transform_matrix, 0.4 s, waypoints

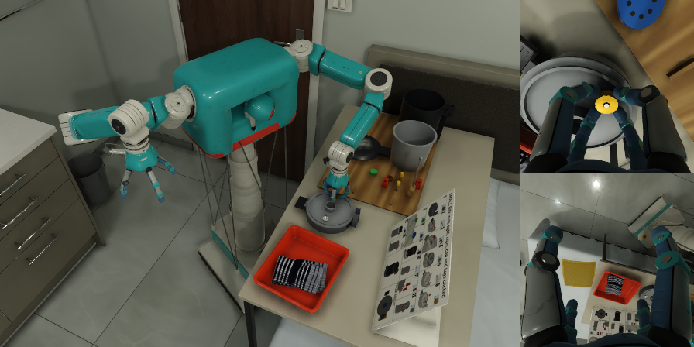R 320 -494 450, 0 0 -100, 0 100 0, 126, tips 0 -73 123, 72 0 123, 0 72 123, -72 0 123. L 417 145 59, 0 0 -100, -53 85 0, 27, tips 0 20 122, 21 0 123, 0 -20 123, -19 0 123. Base. Camera 1149 -697 1239, -59 40 -70, 59 81 -3
right matrix: -1.000 0.000 -0.002 0.320 0.000 1.000 0.000 -0.494 0.002 0.000 -1.000 0.450; gripper: 0.126; thumb: 0.000 -0.073 0.123; index: 0.072 0.000 0.123; middle: 0.000 0.072 0.123; ring: -0.072 0.000 0.123
left matrix: -0.848 -0.529 0.003 0.417 -0.529 0.848 -0.001 0.145 -0.002 -0.002 -1.000 0.059; gripper: 0.027; thumb: 0.000 0.020 0.122; index: 0.021 0.000 0.123; middle: 0.000 -0.020 0.123; ring: -0.019 0.000 0.123
base: 0.000 0.000 0.000

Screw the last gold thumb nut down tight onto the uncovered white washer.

right matrix: -1.000 0.000 -0.001 0.320 0.000 1.000 0.000 -0.494 0.001 0.000 -1.000 0.450
left matrix: -0.850 -0.527 0.002 0.416 -0.527 0.850 -0.001 0.145 -0.001 -0.002 -1.000 0.065; gripper: 0.032; thumb: 0.000 0.021 0.122; index: 0.023 0.000 0.123; middle: 0.000 -0.024 0.123; ring: -0.022 0.000 0.123
